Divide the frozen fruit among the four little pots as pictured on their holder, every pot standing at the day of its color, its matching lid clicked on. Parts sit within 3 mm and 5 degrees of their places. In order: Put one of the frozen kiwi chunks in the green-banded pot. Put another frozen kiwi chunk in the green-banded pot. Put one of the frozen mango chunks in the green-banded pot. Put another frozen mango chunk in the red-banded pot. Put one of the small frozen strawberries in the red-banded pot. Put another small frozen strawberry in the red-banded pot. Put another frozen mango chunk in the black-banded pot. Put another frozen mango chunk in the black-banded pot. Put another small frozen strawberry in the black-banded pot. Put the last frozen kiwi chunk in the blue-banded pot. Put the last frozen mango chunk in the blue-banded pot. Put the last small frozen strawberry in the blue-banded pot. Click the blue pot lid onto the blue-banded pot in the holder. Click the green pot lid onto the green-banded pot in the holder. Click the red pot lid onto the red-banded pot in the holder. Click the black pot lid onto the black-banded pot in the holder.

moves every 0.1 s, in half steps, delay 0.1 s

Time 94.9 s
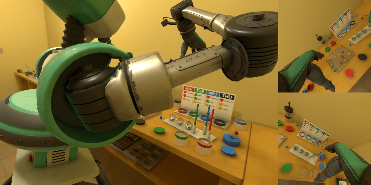C515 R554504412501600499582500558096t515488623i521606624m504606625r487607622l472604602e550490320 L462515483499600500418499442096t515512623i521394624m504394625r487393622l472396602e378520464

hold
Rm500498500
Ri498500500m500481499r500489501l500498501
Ri496500500m500456485r500458494l502476507
Ri495500500m502444462r502436467l506446496
Rm502457456r503448447l507438468
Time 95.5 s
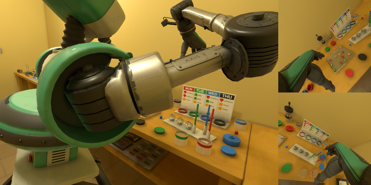C515 R554504412501600499582500558081t515488623i518606624m504563611r488565615l474579609e550490320 L462515483499600500418499442096t515512623i521394624m504394625r487393622l472396602e378520464

Ri498500500m502481468r502476454l504461454
Rm501495486r501496475l502487462
Rm500499493r500500493l500501483
Rm500500495
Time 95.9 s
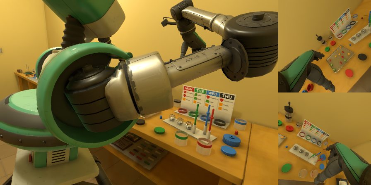C515 R554504412501600499582500558072t515488623i516605624m506543579r490540569l478539563e550490320 L462515483499600500418499442096t515512623i521394624m504394625r487393622l472396602e378520464

Rr500500498 B501502503
Rl501500499 B502509511
B503518522
B505528534
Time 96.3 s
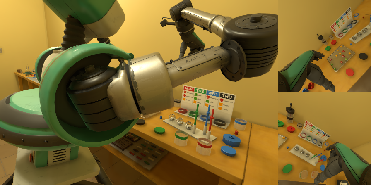C515 R551504417500600500580500560072t515488623i516605624m506544574r490540566l479539560e549490327 L457514486499600500420499440096t515512623i521394624m504394625r487393622l472396602e373520466

B507536544
B507543553
B508549561
B508555568
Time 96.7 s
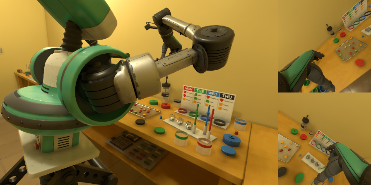C515 R530505451500600499569500572072t515488623i516605624m506544574r490540566l479539560e543490361 L427515505499600500431499428096t515512623i521394624m504394625r487393622l472396602e347520470

B509559573
B509561576
B509563578
B509564578
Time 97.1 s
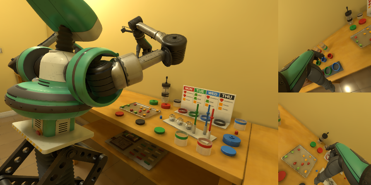C515 R492505493501600499551500586072t515488623i516605624m506544574r490540566l479539560e525490407 L379515521499600499449499414096t515512623i521394624m504394625r487393622l472396602e310520470

B509562577
B508559574
B508556569
B508551562
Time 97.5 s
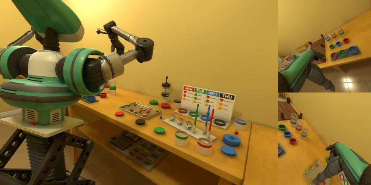C515 R445504524501600499531500595072t515488623i516605624m506544574r490540566l479539560e497490448 L329515526500600499469499405096t515512623i521394624m504394625r487393622l472396602e273520461

B508544555
B507536546
B505528536
B504520525
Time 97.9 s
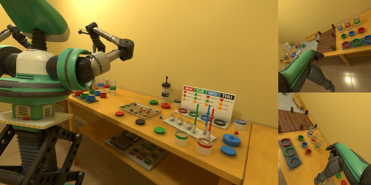C515 R412504538501600500517500599072t515488623i516605624m506544574r490540566l479539560e475490470 L297516524500600499483499401096t515512623i521394624m504394625r487393622l472396602e252521451

B502511514
hold
hold
hold
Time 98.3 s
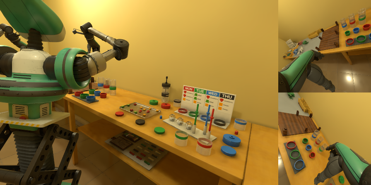C515 R407504539501600500514500599072t515488623i516605624m506544574r490540566l479539560e471490474 L292515522500600499486499401096t515512623i521394624m504394625r487393622l472396602e248521448

hold
hold
R521500490500508500500t500502501i500498501
R551500477500518500500t500507501i499493501
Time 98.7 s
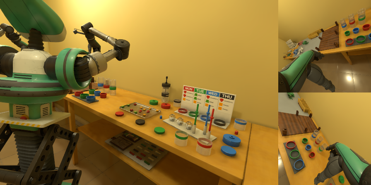C515 R409504539501600500516500599071t515488623i516605624m506544574r490540566l479539560e473490472 L292515523500600499486499401096t515512623i521394624m504394625r487393622l472396602e248520449

R579498466500526500500t500512501i499489501
R592498462500530500500t500514501i500488501
R595498459500532500500i500487500e548498446 L501498499
R595500459499532499500i500487500e548494438
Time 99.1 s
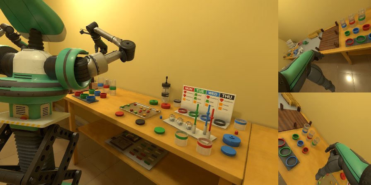C515 R428504531500600501537499593049t515503626i515591625m506544574r490540566l479539560e483491463 L293515522500600499485499401096t515512623i521394624m504394625r487393622l472396602e249520449

R595500459497534500500t500503498i500488500e544500439
R595498459499534501500t500507499i500488500e538498436
R595500459500532500500t500511500i500489500e534504441
R595500459499532499500t500511500i500495500e533514445
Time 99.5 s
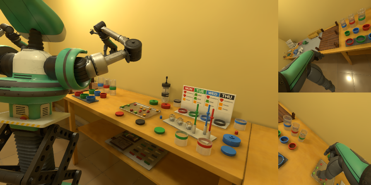C515 R446504523500600500557500582037t515508624i515577625m506544574r490540566l479539560e490491452 L293515522500600499485499401096t515512623i521394624m504394625r487393622l472396602e248521449

R595508459499534499500t500511500i500496500
R589516462499532499500t500501500i500499500
R569536470499526499500t500509499i501486498m500500499r500501499l500500499
R548558480499516499500t500501500i500499500m501500500r500501500
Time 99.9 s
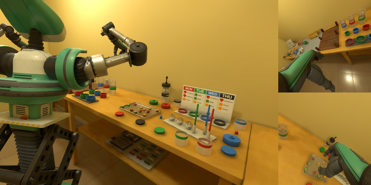C515 R467508514500600500576500565024t515518624i515571625m506544574r490540566l479539560e498498438 L293515522500600499485499401096t515512623i521394624m504394625r487393622l472396602e248520449

R527572490500508500500t500504500m500500501
R510576496m500500501
R501576499
R500576500t500501500
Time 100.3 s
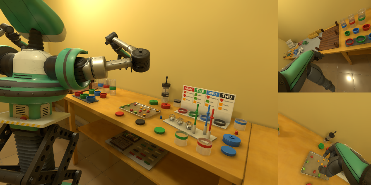C515 R471525513500600500578500563021t515521624i515571625m506543575r490541566l479539559e501505433 L293515522500600499485499401096t515512623i521394624m504394625r487393622l472396602e248520449

R500576500
R500578500
R500576500
R499576499
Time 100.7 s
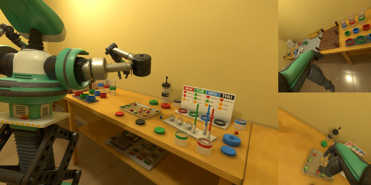C515 R471542513500600500578500563020t515522624i515571625m506543575r490541566l479539559e502510429 L293515522500600499485499401096t515512623i521394624m504394625r487393622l472396602e248520449

R499576499
R500578500
R501578499
R501576499
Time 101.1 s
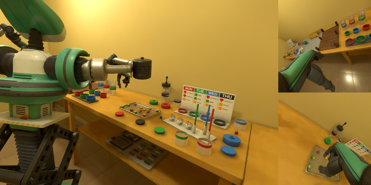C515 R471559513500600500578500563020t515522624i515571625m506543575r490541566l479539559e503514428 L293515522500600499485499401096t515512623i521394624m504394625r487393622l472396602e248520449

R500576500
R500576500
R500576500
R500574500e497504514
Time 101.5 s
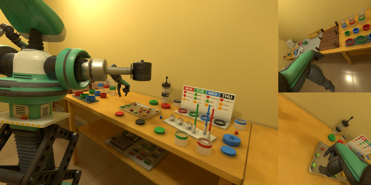C515 R471576513500600500578500563020t515522624i515571625m506543575r490541566l479539559e503517428 L293515522500600499485499401096t515512623i521394624m504394625r487393622l472396602e248520449

R500564500e499504510
R500548500
R500530497
hold
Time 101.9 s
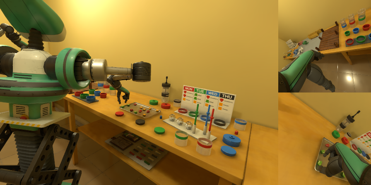C515 R471587513500600500578500563020t515522624i515571625m506543575r490541566l479539559e502518430 L293515522500600499486499401096t515512623i521394624m504394625r487393622l472396602e248520449

R500500500
hold
R500500500t500503500i500497500
R501512499499504499500m500500499
R501526499499506499500t500507499i500493499m500500497r500500498l500500499
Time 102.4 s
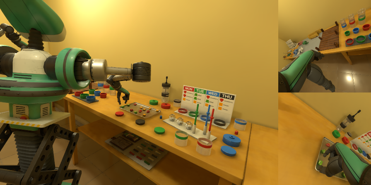C515 R471588513500600500579500562018t515524624i515570625m506543574r490541566l479539559e502519431 L293515522500600499485499401096t515512623i521394624m504394625r487393622l472396602e248520449

R501530499499506499500t499500500i500499500m499500500r500499500l500500501
R501526499500506500500t500504499i500495499m500500499r500500499l501500500
R501516499t500500501i500499500m500500502r500500501l500500501
R500506500501502499500t500503500i500496500
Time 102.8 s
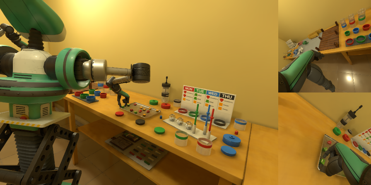C515 R471594512500600499581500559012t515528624i516565625m506543573r490540565l479539559e502520433 L293515522500600499485499401096t515512623i521394624m504394625r487393622l472396602e248520449

R500502500t500503501
Rt500505500i500497500
Ri500496500
Rt500505500i500496500
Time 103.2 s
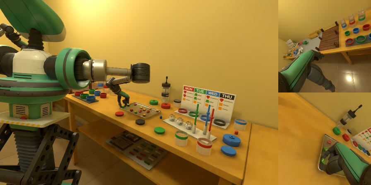C515 R471594513501600500581499558007t515531625i516563625m506543574r490540566l478539560e502520433 L293515522500600499485499401096t515512623i521394624m504394625r487393622l472396602e248520449

Rt499500500i500498500
Rt500504499i500497499m500500499l501500499
Rt501509497i501493497m500500497r500500497l501500497
Rt501511496i501492497
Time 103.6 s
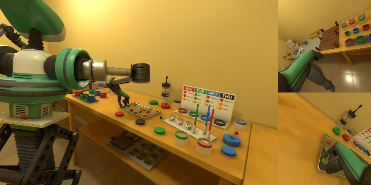C515 R471594512501600500581499558005t515532624i516561625m506543573r490540565l479539559e502520433 L293515522500600499485499401096t515512623i521394624m504394625r487393622l472396602e248520449

R500496500t501511497i501491497m500500497r500500497
R500474500m500500497r500500497l501500497
R503448497i502490497m500500497
R510434487m500500497r500500497
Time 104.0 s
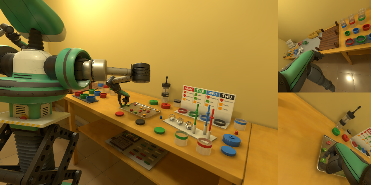C515 R471590512501600500581499558004t515534624i515561625m506544570r490540562l479539556e502520433 L293515522500600499485499401096t515512623i521394624m504394625r487393622l472396602e248520449

R516436476499502501500t501510497m500500497r500500497l500500498
R521452467499510501500i501490497m500500497l500500498
R528470460500520500500m500500497r500501497l500500498
R540484449500528500500
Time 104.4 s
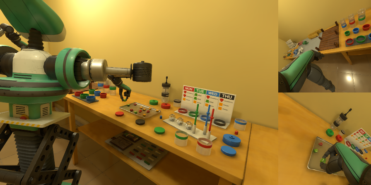C515 R476578506501600500585500552004t515534624i516561625m506544566r490540558l479539553e503517422 L293515522500600499485499401096t515512623i521394624m504394625r487393622l472396602e248520449

R551492435500532500500m500500497l500501499
R558498422499534499500
R561500417499536499500m500501498r499501499l500501499
R561498417500536500500e486510415
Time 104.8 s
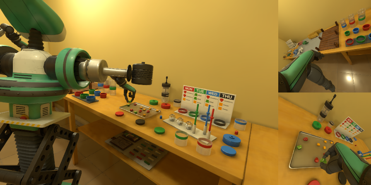C515 R488577490500600500596500529004t515534624i516561625m507544563r490541557l479540552e502518406 L293515522500600499485499401096t515512623i521394624m504394625r487393622l472396602e248520449

R561498417499534501500e477514412
R561500417499534501500r500502499l500501499e472512415
R562500418499536499500e469510424
R562500415499536499500
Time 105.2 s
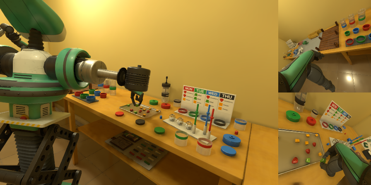C515 R501577472500600500600500503004t515534624i516561625m507545563r490543556l478541551e496521387 L293515522500600499485499401096t515512623i521394624m504394625r487393622l472396602e248520449

R562498415499534499500
R562496418500526500500
R562500418500516500500e448502431
R561498417499508499500e442500431
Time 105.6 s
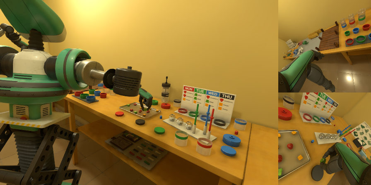C515 R515577454499600500599501483004t515534624i516561625m507545563r490543556l478542551e486521372 L293515522500600499486499401096t515512623i521394624m504394625r487393622l472396602e249520449

R561498417e439498436
R562498415e438496443
R561498417e442496453
R562498418e448496462
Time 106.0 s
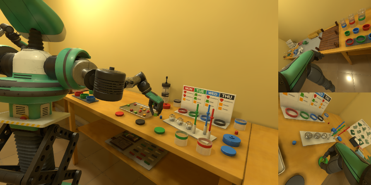C515 R528577435499600499598501482004t515534624i516561625m507545563r490543556l478542551e473520360 L293515522500600499486499401096t515512623i521394624m504394625r487393622l472396602e248520449

R561498419e456488470
R548500435e473442482
R535498453e493386504
R530498462e503352528
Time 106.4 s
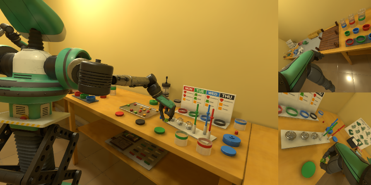C515 R539577421499600499598501482004t515534624i516561625m507545563r490543556l478542551e467508356 L293515522500600499485499401096t515512623i521394624m504394625r487393622l472396602e248520449

R530496465e507342555
R530496462e511348579
R531498460e511384582
R533498456500498500500e507436555
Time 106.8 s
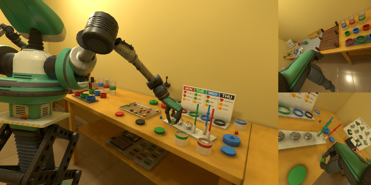C515 R545576413499600499598501482004t515534624i516561625m507545563r490543556l478542551e468483367 L293515522500600499486499401096t515512623i521394624m504394625r487393622l472396602e248520449

R533500456e503478523
R531502458
R524504465
R513502482
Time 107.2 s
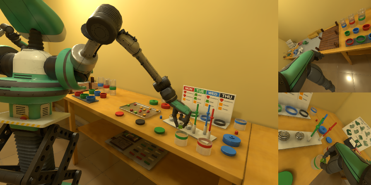C515 R552577403499600499598501483004t515534624i516561625m507545563r490543556l478542551e470475374 L293515522500600499485499401096t515512623i521394624m504394625r487393622l472396602e248520449

hold
hold
hold
R500512492
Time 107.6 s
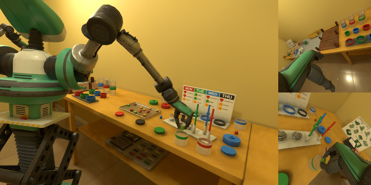C515 R553577403499600499598501483004t515534624i516561625m507545563r490543556l478542551e470475374 L293515522500600499486499401096t515512623i521394624m504394625r487393622l472396602e248520449

R500522486t501508498i501492498
R501526484t500503499i500497499
R500524486t500499500i500501500
R499514493t500499500i500501500
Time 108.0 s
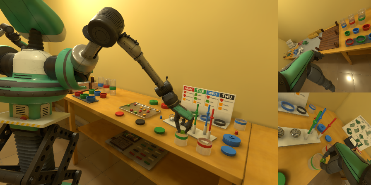C515 R553582400499600499598501483006t515533624i515562625m507545563r490543556l478542551e472478373 L293515522500600499485499401096t515512623i521394624m504394625r487393622l472396602e248520449

Rt500498500i500502500
Rt500498500i500502500
R500500500t500498500
Rt500497500m500500502r500499501l500499501e506486517
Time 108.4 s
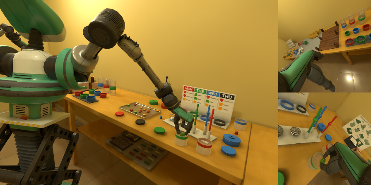C515 R553583400499600499598501483009t515531624i515564625m507545563r490543556l478542551e472478373 L293515522500600499485499401096t515512623i521394624m504394625r487393622l472396602e248520449

Rr500499502l501497503e511472537
Rm500499507r500498506l501498505e514468545
Re514472545
R501498501r500499504e513476544
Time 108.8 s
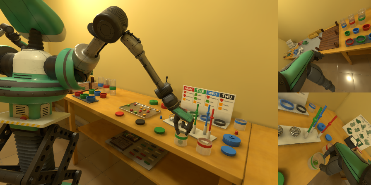C515 R553583399499600499598501483011t515528624i515565625m507544569r490541561l479539555e475472382 L293515522500600499486499401096t515512623i521394624m504394625r487393622l472396602e248520449

Rm500500502l500500503e511480542
R497490506501502499500t500494500i499506500m500500502r500499503e504478538
R489476517501504499500m500500502
R475474537500508500500i500505500m500500502r500500502l500500502
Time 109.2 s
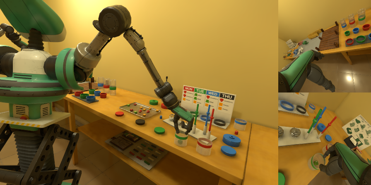C515 R552581400500600500598500481015t515526624i515568625m507543571r490540563l478539558e476469388 L293515522500600499486499401096t515512623i521394624m504394625r487393622l472396602e248520449

R458486562500516500500m500500502r500500502
R446498582500522500500m499500502
R443502588500522500500
R443502588500522500500m500500501
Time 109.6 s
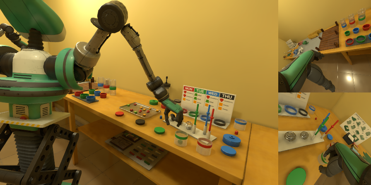C515 R543579415500600500595500469020t515523624i515571625m506543573r490540566l478539559e474465392 L293515522500600499486499401096t515512623i521394624m504394625r487393622l472396602e248520449

R443502588500524500500m500500501
R442502586500524500500
R443502588500522500500
R443502588500522500500
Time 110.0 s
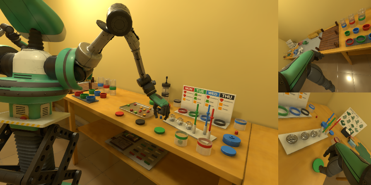C515 R529579436501600499587499451020t515522624i515571625m506543574r490540566l478539559e480467399 L293515522500600499486499401096t515512623i521394624m504394625r487393622l472396602e248520449

R443502588501522501500
R443502588501522501500
R443500588501522501500
R443500588500522500500
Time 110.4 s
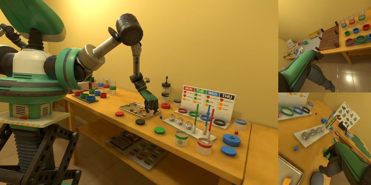C515 R516579456501600499578499437020t515522624i515571625m506543574r490540566l478539559e490476407 L293515522500600499486499401096t515512623i521394624m504394625r487393622l472396602e248520449

R445502589500522500500e554586548
R450502581501520501500e548596542
R459502566503516500500e537590537
R465500555503512500500e521564541
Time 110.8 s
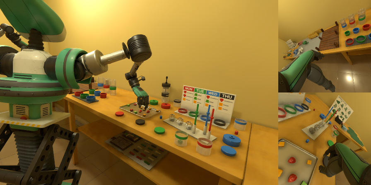C515 R506579473501600499567499426020t515522624i515571625m506543574r490540566l478539559e500495417 L293515523500600499486499401096t515512623i521394624m504394625r487393622l472396602e248520449

R466502551501512501500e504520558
R465512555500514500500e486474585
R463522557500514500500e474462596
R472538540501508501500
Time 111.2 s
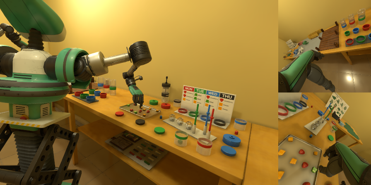C515 R499581483501600498558498419020t515522624i515571625m506543574r490540566l478539559e498494434 L293515522500600499485499401096t515512623i521394624m504394625r487393622l472396602e249520449

R486540520
R497524506
hold
R500500500
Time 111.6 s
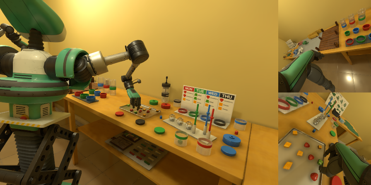C515 R497587486501600499558499418020t515522624i515571625m506543574r490540566l478539559e497494439 L293515522500600499485499401096t515512623i521394624m504394625r487393622l472396602e248520449

hold
R500504500t500502500i499498500
R501516499t501504500i500496500m500500499
R501530496501498501500t500502500i500498500m500501500
